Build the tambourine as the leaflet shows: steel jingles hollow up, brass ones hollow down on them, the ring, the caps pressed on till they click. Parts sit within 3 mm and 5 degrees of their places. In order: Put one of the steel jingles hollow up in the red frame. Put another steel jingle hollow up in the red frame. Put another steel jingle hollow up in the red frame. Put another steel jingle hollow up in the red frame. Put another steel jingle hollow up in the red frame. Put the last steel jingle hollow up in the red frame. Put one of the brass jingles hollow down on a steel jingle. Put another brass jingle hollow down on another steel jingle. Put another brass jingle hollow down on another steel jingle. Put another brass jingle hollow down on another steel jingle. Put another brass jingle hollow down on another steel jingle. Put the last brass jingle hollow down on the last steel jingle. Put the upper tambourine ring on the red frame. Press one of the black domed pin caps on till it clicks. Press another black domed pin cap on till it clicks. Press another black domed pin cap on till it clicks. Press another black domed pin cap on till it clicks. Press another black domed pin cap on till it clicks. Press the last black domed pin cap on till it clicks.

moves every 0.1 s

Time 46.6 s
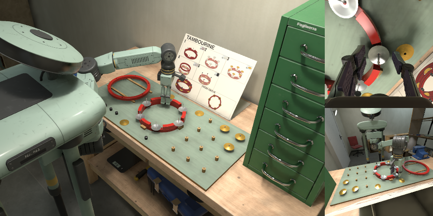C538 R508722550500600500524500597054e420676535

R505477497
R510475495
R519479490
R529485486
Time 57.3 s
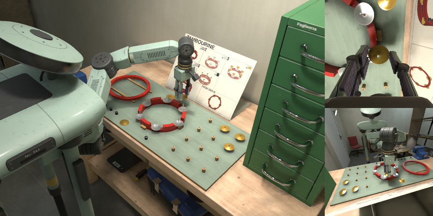C538 R526710542500600501573499568042e438669533

R483500509499483500500
R482500509500483501500
R482500509500482501500
R481500509500482500500
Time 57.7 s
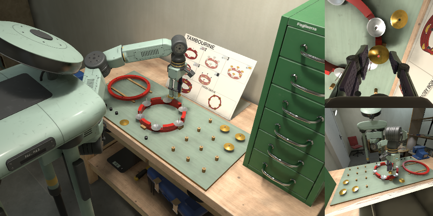C538 R518710545500600500553500585042e431668533

R481501509500482500500
R480502509500483500500
R483504509500485500500
R487506507500488500500
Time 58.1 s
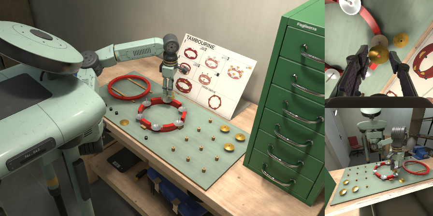C538 R510711549500600500529500596042e422668532

R493505503500493500500
hold
hold
hold
R500501500
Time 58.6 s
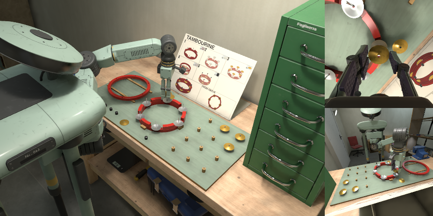C538 R508712550500600500523500597042e421668532

R500503500
R500506500
R500509500
R500512500
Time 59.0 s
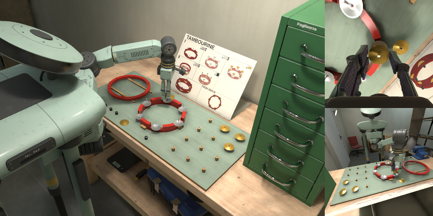C538 R508715550500600500523500597042e420669532

R500515500
R500515500
R500512500
R500508500
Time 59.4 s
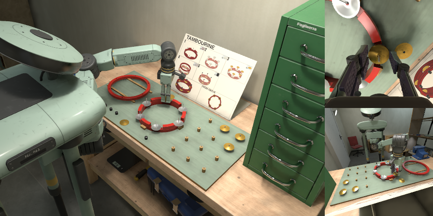C538 R508721550500600500523500597042e420672533

R500505500
hold
hold
hold
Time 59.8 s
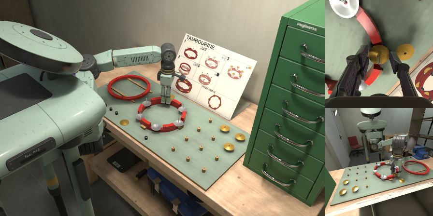C538 R508722550500600500523500597042e420672533

R500500500500500500512
hold
hold
hold
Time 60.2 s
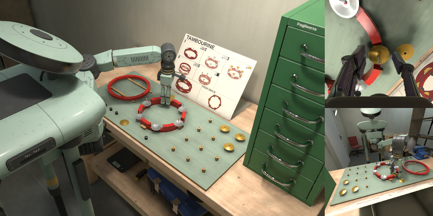C538 R508722550500600500523500597054e420672533

hold
hold
R500495500
R500486500
R497478497
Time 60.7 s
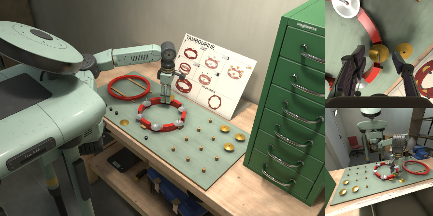C538 R508719550500600500523500597054e420671533

R491476493
R482478487e484493495
R472485480
R465493475
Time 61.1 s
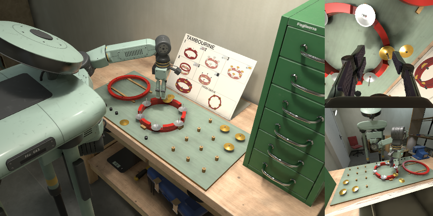C538 R500710544500600501523499597054e412668530

R461497471
R459499469
R458501468
R458501468
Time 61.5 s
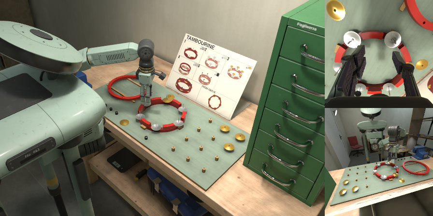C538 R483710531501600501523499597054e394668524

R459501469
R460504470
R464509473e466507477
R471515478e470497473
